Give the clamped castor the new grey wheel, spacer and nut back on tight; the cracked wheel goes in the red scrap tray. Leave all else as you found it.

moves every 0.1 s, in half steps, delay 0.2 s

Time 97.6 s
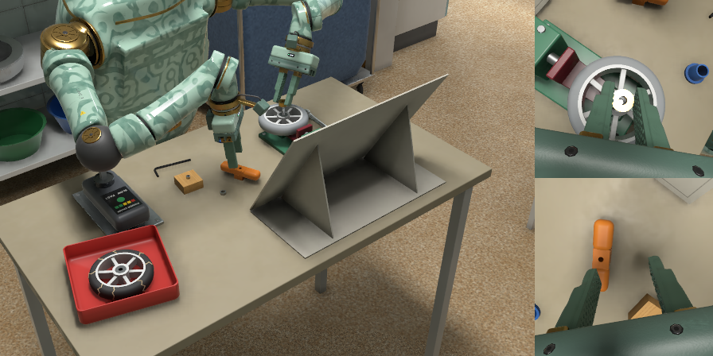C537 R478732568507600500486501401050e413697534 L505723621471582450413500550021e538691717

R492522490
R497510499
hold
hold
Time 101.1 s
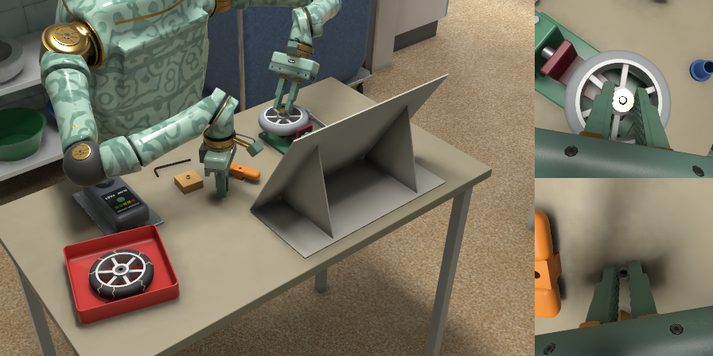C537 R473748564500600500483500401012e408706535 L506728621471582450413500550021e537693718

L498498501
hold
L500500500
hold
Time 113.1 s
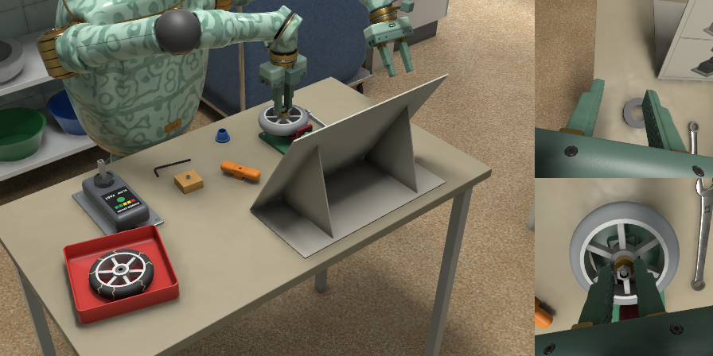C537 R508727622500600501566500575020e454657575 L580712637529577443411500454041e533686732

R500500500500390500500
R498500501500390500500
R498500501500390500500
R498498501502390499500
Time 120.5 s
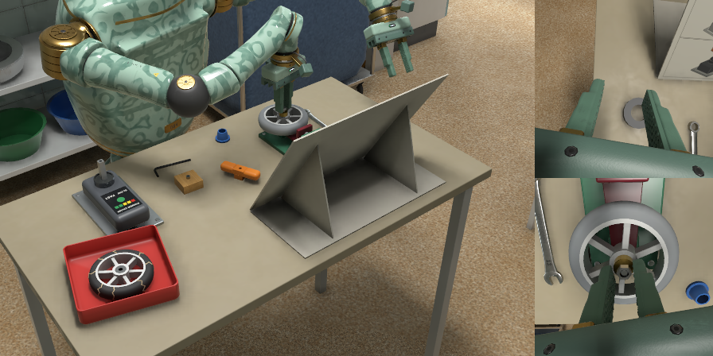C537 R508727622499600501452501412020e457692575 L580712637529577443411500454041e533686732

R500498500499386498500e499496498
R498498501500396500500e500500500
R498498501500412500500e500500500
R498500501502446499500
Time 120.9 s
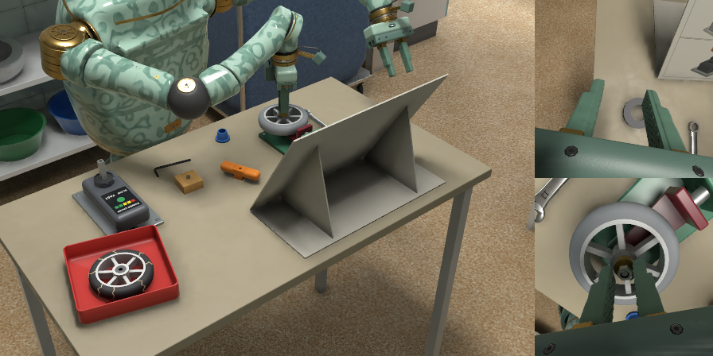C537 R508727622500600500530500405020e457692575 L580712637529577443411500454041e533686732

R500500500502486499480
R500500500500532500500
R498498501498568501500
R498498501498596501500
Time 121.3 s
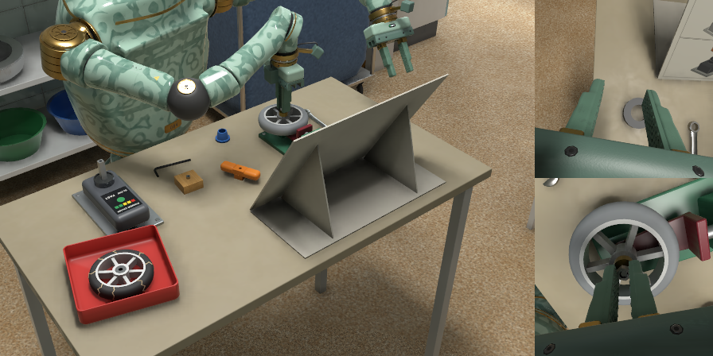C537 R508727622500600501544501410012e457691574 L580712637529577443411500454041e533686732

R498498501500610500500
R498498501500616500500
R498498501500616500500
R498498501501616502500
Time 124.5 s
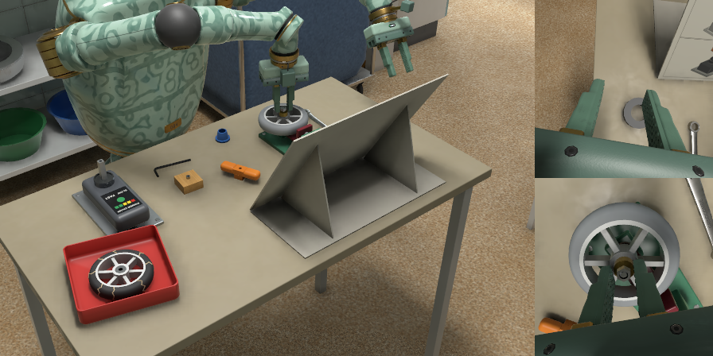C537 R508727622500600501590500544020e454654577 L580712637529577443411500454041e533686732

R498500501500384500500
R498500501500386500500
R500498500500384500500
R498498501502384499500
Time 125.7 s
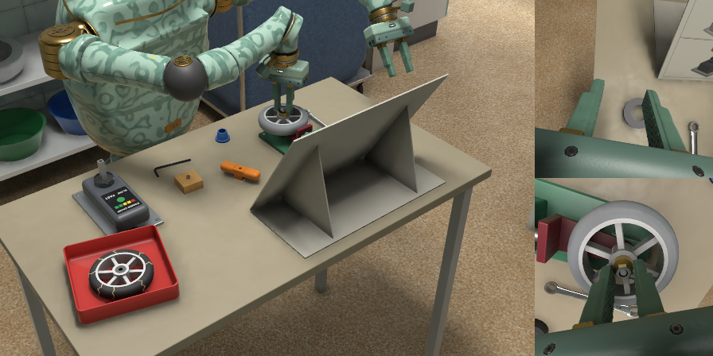C537 R508727622500600501402500518020e456680572 L580712637529577443411500454041e533686732

R500500500502386499500
R498500501500384500500
R498498501499384498500
R498498501499384498500e501520508
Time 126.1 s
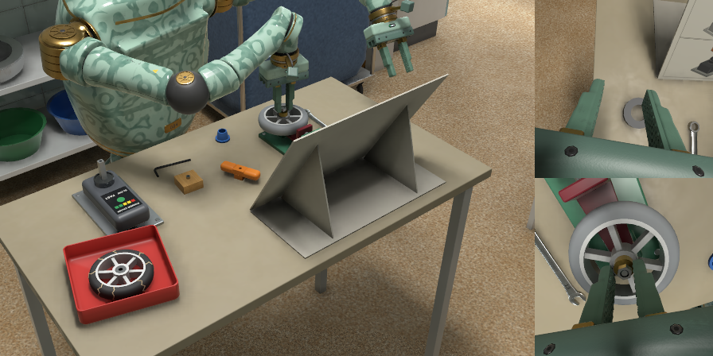C537 R508727622500600501421500439020e457689574 L580712637529577443411500454041e533686732

R500500500500384500500e499508504
R500500500500386500500e501502502
R498500501502386499500e500502500
R498500501502396499500e499498498
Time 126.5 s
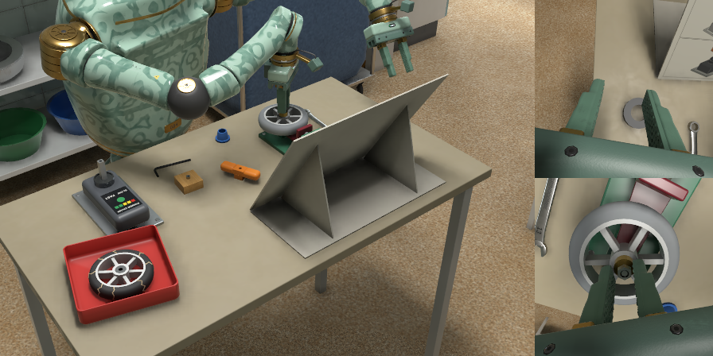C537 R508727622500600500492500400020e457692575 L580712637529577443411500454041e533686732

R498498501500412500500e499496498
R498498501499446498500
R500500500500484500480
R500500500500532500500
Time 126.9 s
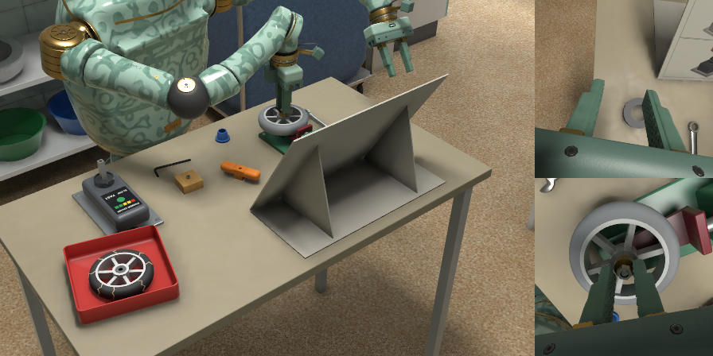C537 R508727622500600500551500414020e457692575 L580712637529577443411500454041e533686732

R498500501500570500500
R498500501500596500500
R498500501500610500500
R498500501498616501500
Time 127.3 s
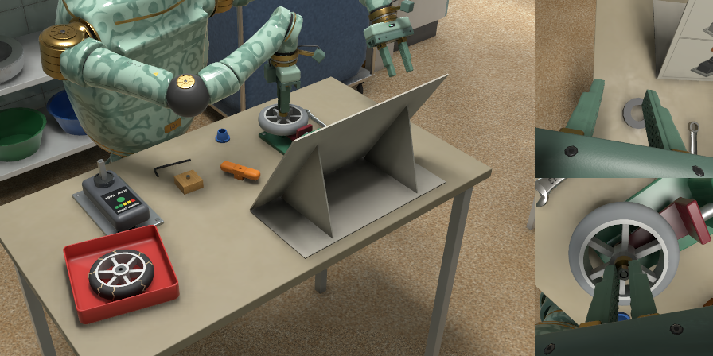C537 R508727622500600501512501401012e456688573 L580712637529577443411500454041e533686732

R499500503499616503500
R499500503501616502500
R499500503500616500500
R499500503498616501500
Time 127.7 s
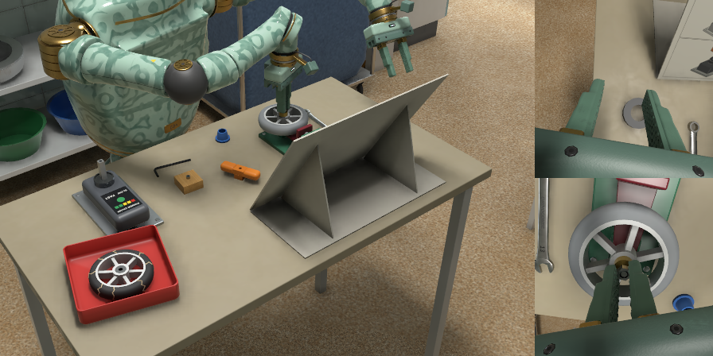C537 R508727622500600501434501425012e456678571 L580712637529577443411500454041e533686732

R499500503499616503500
R499500503501616502500
R499500503500616500500
R499500503500616500500
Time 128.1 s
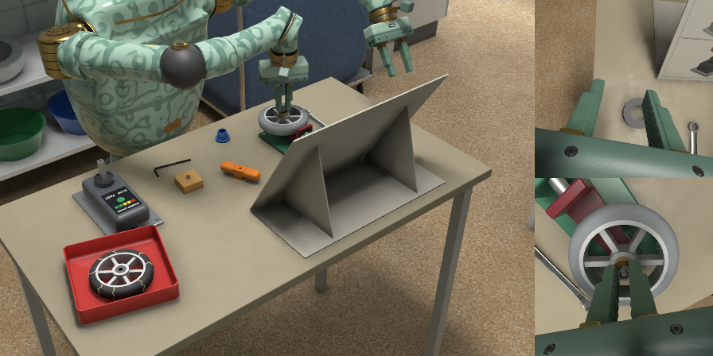C537 R508727622500600500400500498012e456669572 L580712637529577443411500454041e533686732

R499500503500614500500
R499500503501616502500
R499500503501616502500
R501500502498616501500
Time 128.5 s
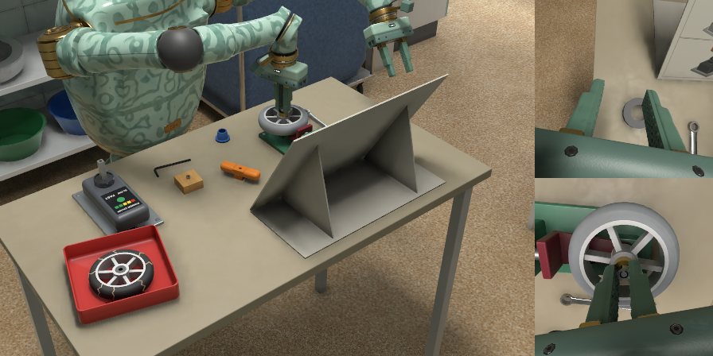C537 R508727622500600501432500573012e455660574 L580712637529577443411500454041e533686732

R501500502498616501500
R501500502500616500500e497482510
R501500502500616500500e501498504
R500500500500616500500e502504499
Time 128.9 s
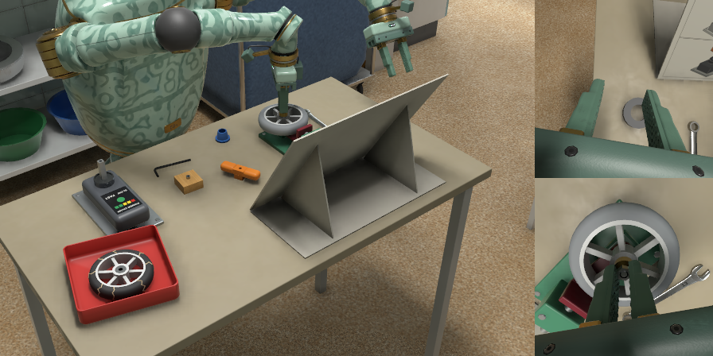C537 R508727622500600500508500600012e454653577 L580712637529577443411500454041e533686732

R500500500500616500500e501506496
R500500500500616500500e503502501
R500500500500614500500e501490508
R500500500498604501500
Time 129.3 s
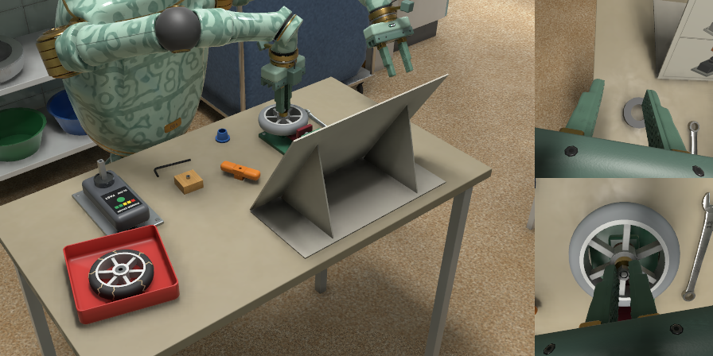C537 R508727622500600501580500560012e454653577 L580712637529577443411500454041e533686732

R500500500498588501500
R500500500500552500500
R500500500500520500500
hold
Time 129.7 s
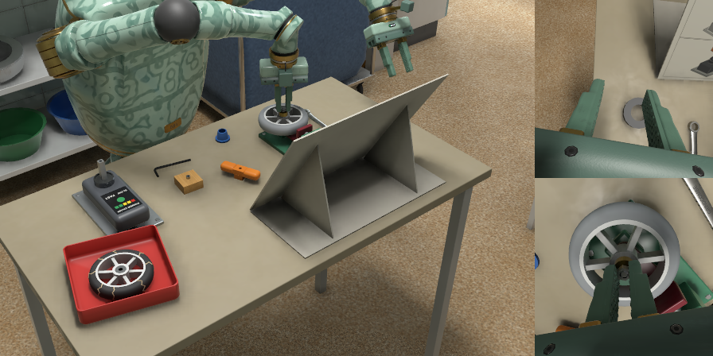C537 R508728622500600501600500504012e453649580 L580712637529577443411500454041e533686732

hold
R500500500500464500510
R498500501500428500508
R498500501500402500500
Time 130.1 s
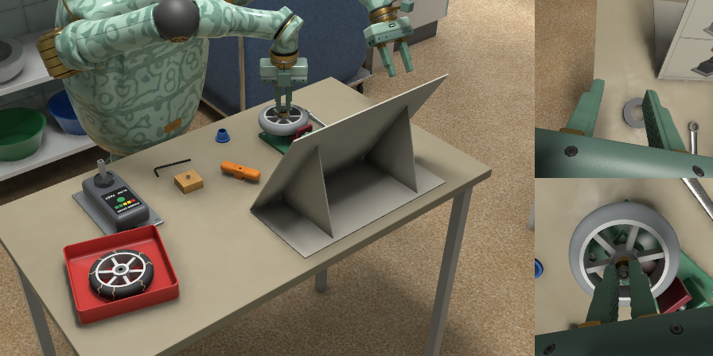C537 R508728622500600501599500511022e454650580 L580712637529577443411500454041e533686732

R498498501501390497500
R500498500502384499500
R500500500500384500500
R500500500500384500500
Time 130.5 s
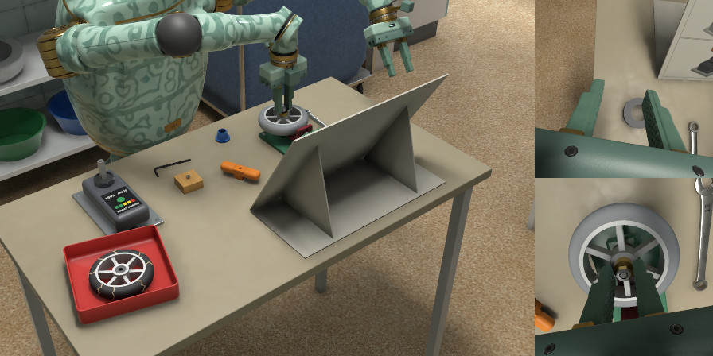C537 R508727622500600501564499576020e455658575 L580712637529577443411500454041e533686732

R498500501499384498500
R498500501502386499500
R498500501500384500500
R500498500500384500500
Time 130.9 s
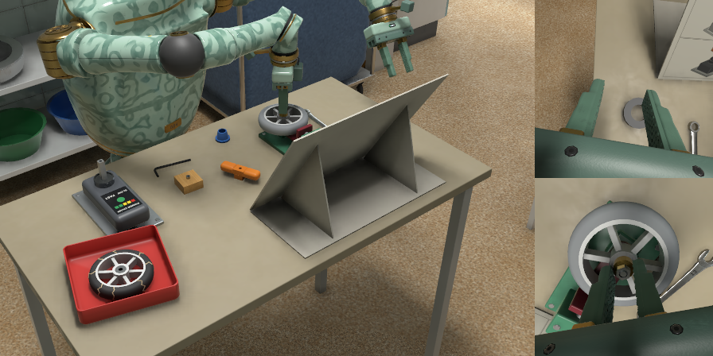C537 R508728622500600501487499599020e456668572 L580712637529577443411500454041e533686732

R498498501500384500500
R498500501502384499500
R498500501501384497500
R500500500499384498500
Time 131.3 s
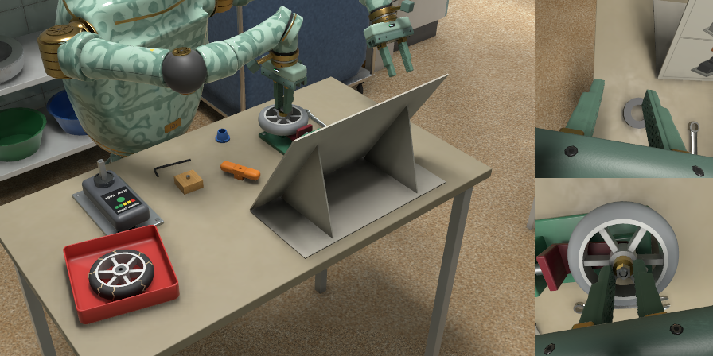C537 R508727622500600501417499556020e456676571 L580712637529577443411500454041e533686732

R501500502499384498500
R499500503500384500500e502546510
R498500501500384500500
R498500501499384498500
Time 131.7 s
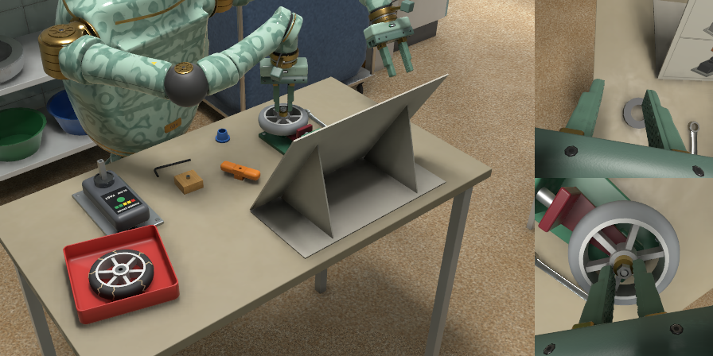C537 R508728622500600501403500476020e456685572 L580712637529577443411500454041e533686732

R498498501499384498500
R498498501500384500500
R500500500500386500500e499512504
R500500500502386499500e500500500
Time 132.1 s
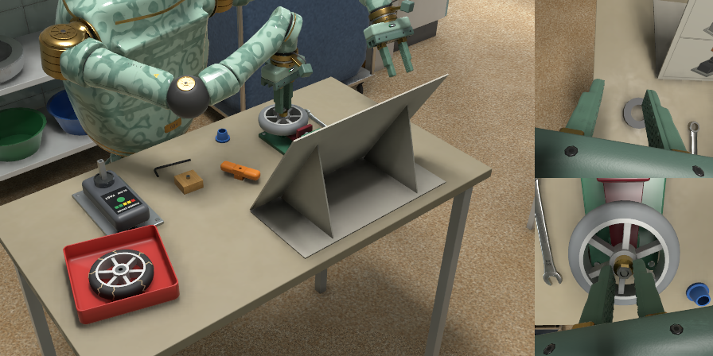C537 R508727622500600500453500412020e456692575 L580712637529577443411500454041e533686732

R500498500501386497500e499494496
R498498501500394500500e500500500
R498500501500412500500e501496497
R498500501500446500500
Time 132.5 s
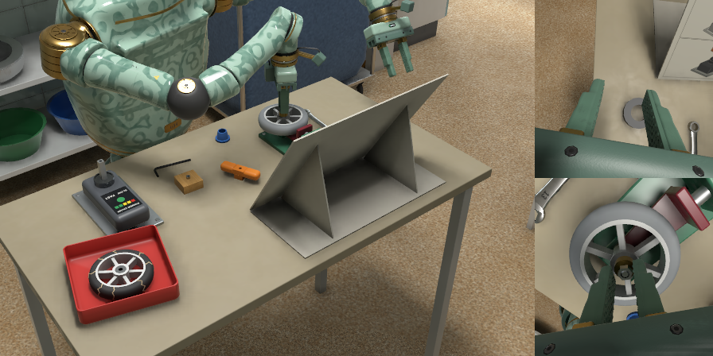C537 R508727622500600500530500405020e456692575 L580712637529577443411500454041e533686732

R500498500499486498480
R498498501500532500500
R499498503500568500500
R499498503500596500500
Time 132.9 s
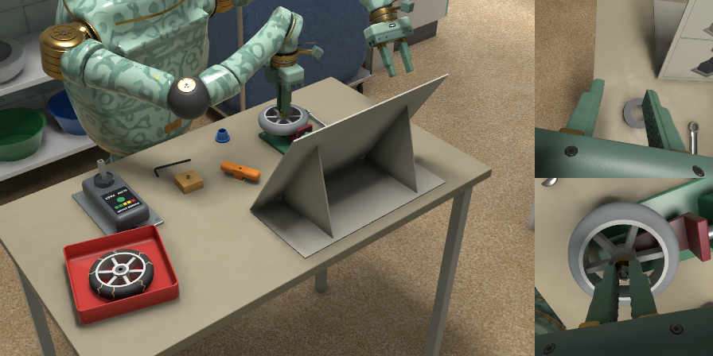C537 R508728622500600500544500410012e457691574 L580712637529577443411500454041e533686732

R499498503500610500500
R499500503500616500500
R499500503500616500500
R499500503501616502500
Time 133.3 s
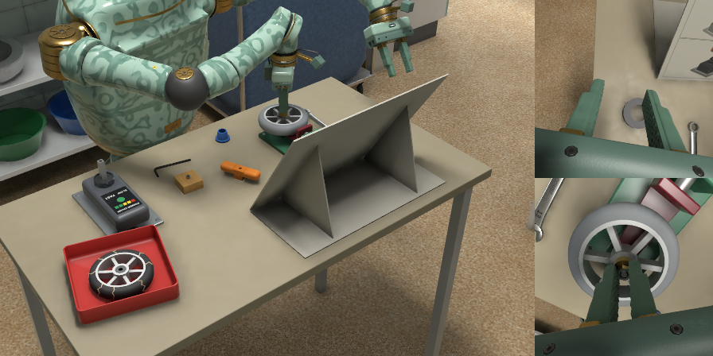C537 R508728622500600500471500404012e456683572 L580712637529577443411500454041e533686732

R497500503501616502500
R499500503500616500500
R499500503500616500500
R499500503501616502500
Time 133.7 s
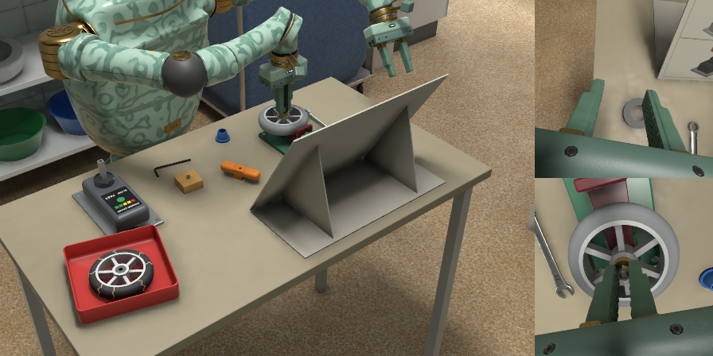C537 R508728622500600500409501458012e456673571 L580712637529577443411500454041e533686732

R499500503501616502500
R499500503499616503500
R499500503498616501500
R499500503500614500500
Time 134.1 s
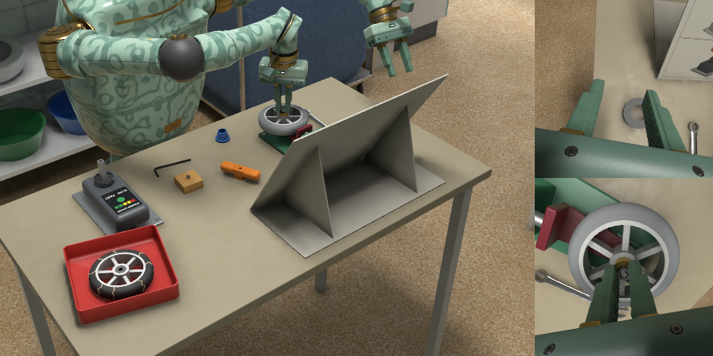C537 R508728622500600501408500539012e455664573 L580712637529577443411500454041e533686732

R499500503500614500500
R499500503500616500500
R501500502500616500500e498470518
R501500502501616502500e498482511
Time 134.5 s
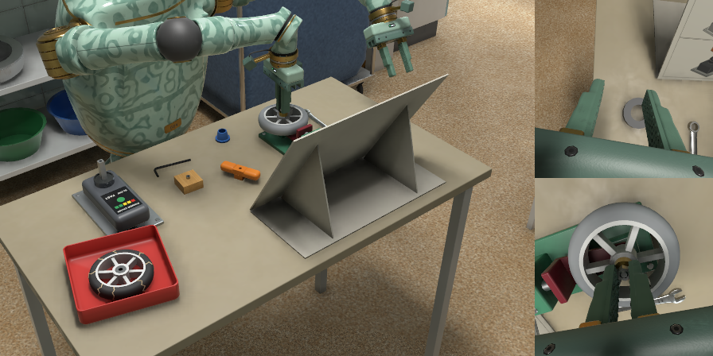C537 R508728622500600500467500594012e454656576 L580712637529577443411500454041e533686732

R501500502500616500500e499494504
R501500502498616501500e501500504
R501500502500616500500e499502498
R500500500500616500500e501506496
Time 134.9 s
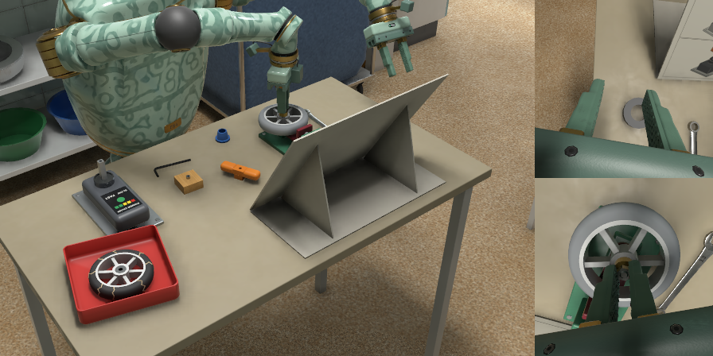C537 R508728622500600500548500588012e454653578 L580712637529577443411500454041e533686732

R500500500500614500500
R500500500500604500500
R500500500498588501500
R500500500498554501500
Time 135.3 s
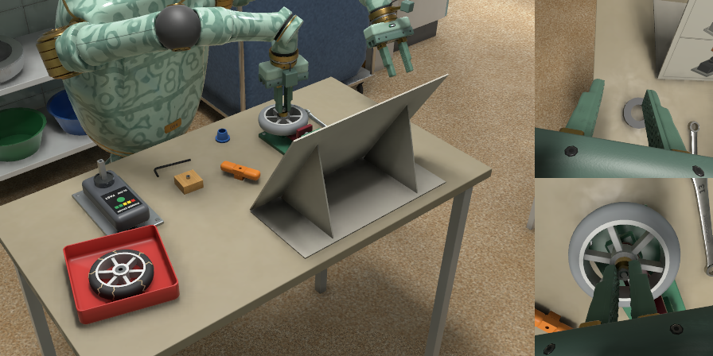C537 R508728622500600501597500526012e454651579 L580712637529577443411500454041e533686732

hold
hold
hold
R498500501500464500510
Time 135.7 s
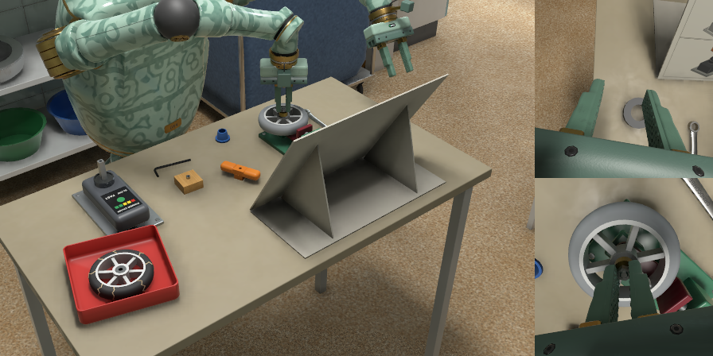C537 R508728622500600501600500502012e454649581 L580712637529577443411500454041e533686732

R498500501500428500508
R500500500502402499500
R500498500502392499500
R498498501499386498500
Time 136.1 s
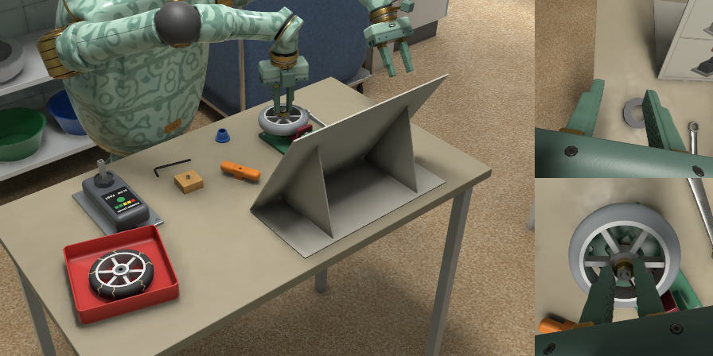C537 R508728622500600501590500544020e454653578 L580712637529577443411500454041e533686732

R498500501499384498500
R498500501500384500500
R500500500500384500500
R500498500500384500500
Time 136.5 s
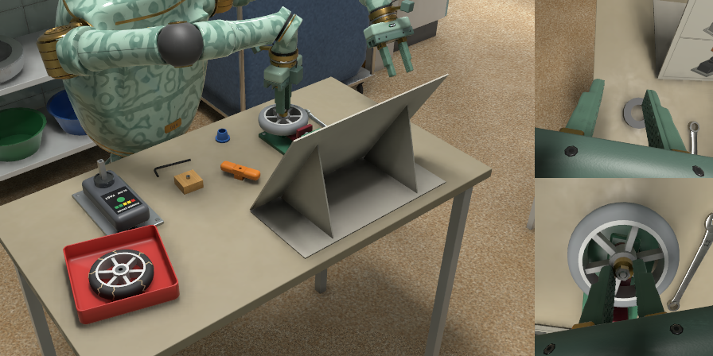C537 R508728622500600500528500596020e455663573 L580712637529577443411500454041e533686732

R498500501500384500500
R498500501502384499500
R498500501502384499500
R500498500500384500500
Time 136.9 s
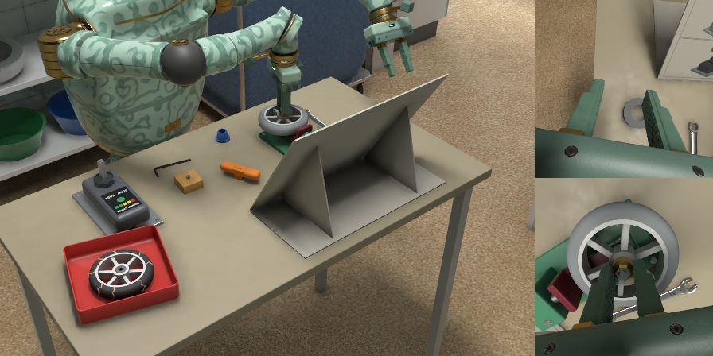C537 R508728622500600500457500590020e456669572 L580712637529577443411500454041e533686732

R499500503499384498500
R499500503499384498500
R500500500499384498500
R498498501500384500500e501544508
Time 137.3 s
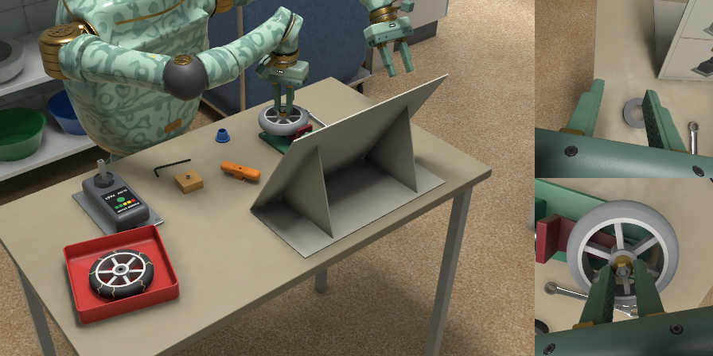C537 R508728622500600501404500528020e456678571 L580712637529577443411500454041e533686732

R498500501500384500500
R498500501500384500500
R500500500499384498500
R500498500502384499500
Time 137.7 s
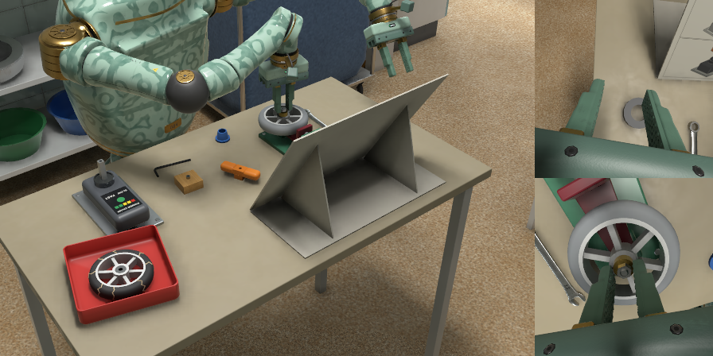C537 R508728622500600500421500439020e457689573 L580712637529577443411500454041e533686732

R498500501502384499500e500516506
R498500501499384498500e501504504
R498498501499386498500e500498500
R498498501500396500500e500496500
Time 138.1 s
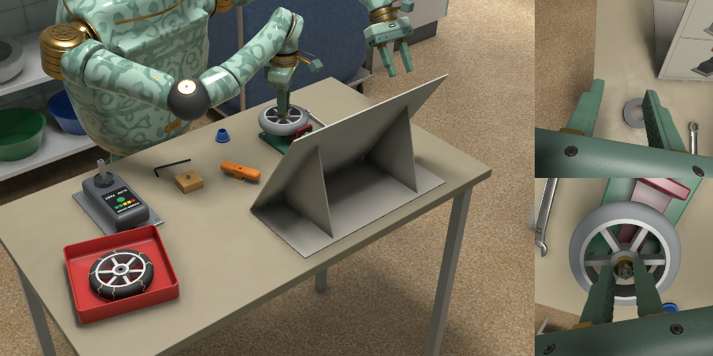C537 R508728622500600500492500400020e456693575 L580712637529577443411500454041e533686732

R500500500500412500500e499498498
R500500500500446500500
R498498501502484499480
R498498501500532500500
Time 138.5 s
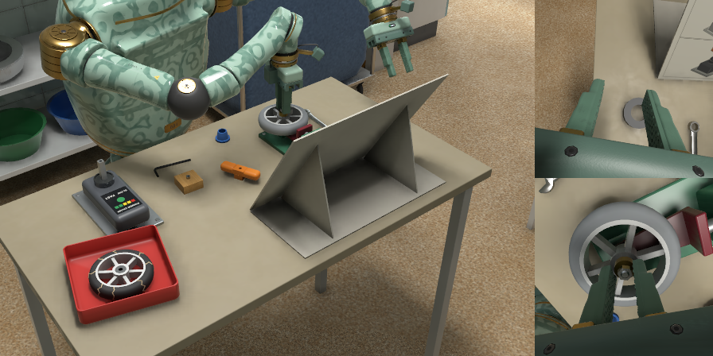C537 R508728622500600500551500414020e457692575 L580712637529577443411500454041e533686732

R498500501500570500500
R499500503500596500500
R499500503500610500500
R497500503501618502500
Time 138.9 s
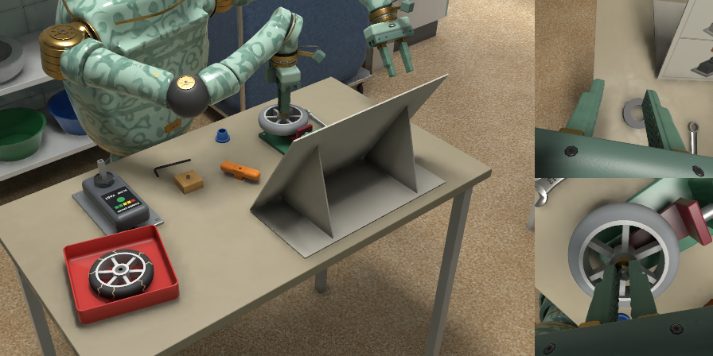C537 R508728622500600500513500401012e456688573 L580712637529577443411500454041e533686732

R497500503501618502500
R497500503501616502500
R497500503501616502500
R497500503499616503500
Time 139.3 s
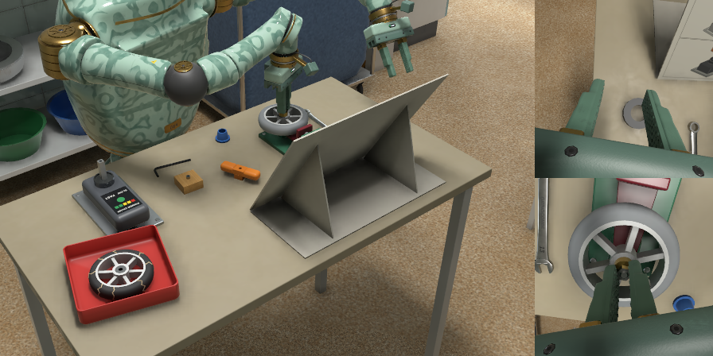C537 R508728622500600501443501418012e456681572 L580712637529577443411500454041e533686732

R497500503499618503500
R498500505500618500500
R499500504500616500500
R499500504500616500500
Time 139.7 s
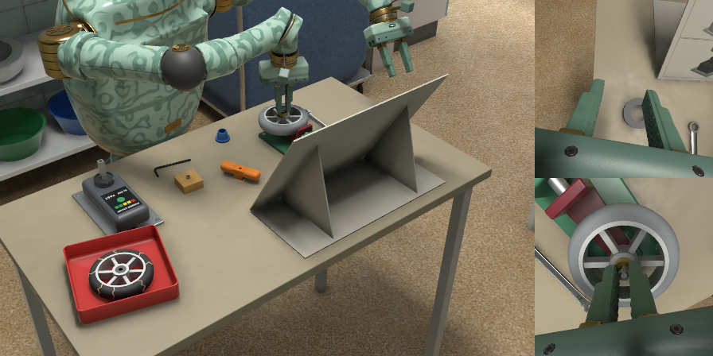C537 R508728622500600500400500498012e456670572 L580712637529577443411500454041e533686732

R499500504500616500500
R499500504500616500500
R499500504500616500500
R499500504500616500500
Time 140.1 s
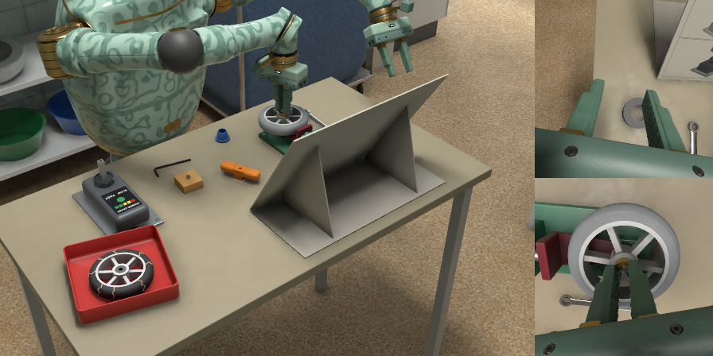C537 R508728622500600500431500573012e455661574 L580712637529577443411500454041e533686732

R501500502500618500500
R501500502500616500500e498480511
R501500502500616500500e501498504
R501500502500616500500e501506497
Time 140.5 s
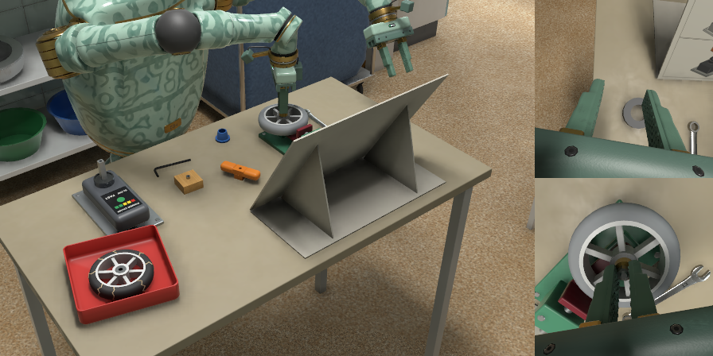C537 R507728622500600500508500600012e454654577 L580712637529577443411500454041e533686732

R501500502500616500500e501498504
R501500502500616500500e503502503
R501500502500614500500e501498504
R500500500500604500500
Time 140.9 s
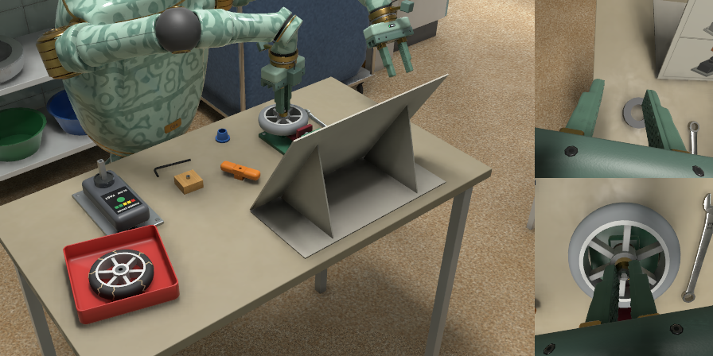C537 R508728622500600500580500561012e454654577 L580712637529577443411500454041e533686732

R500500500500588500500
R500500500498554501500
hold
R500500500500504500500
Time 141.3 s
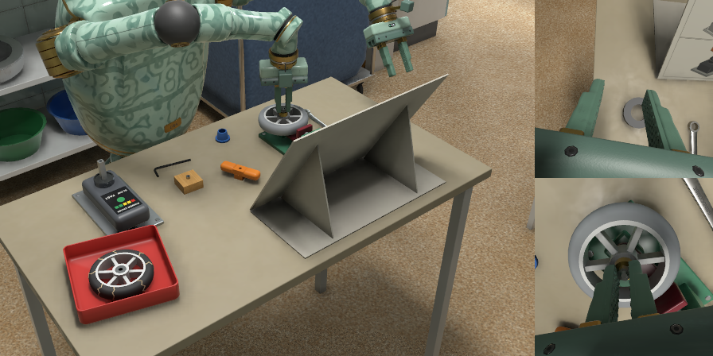C537 R508728622500600501600500506012e454651579 L580712637529577443411500454041e533686732

hold
hold
R500500500500464500510
R498500501500426500508
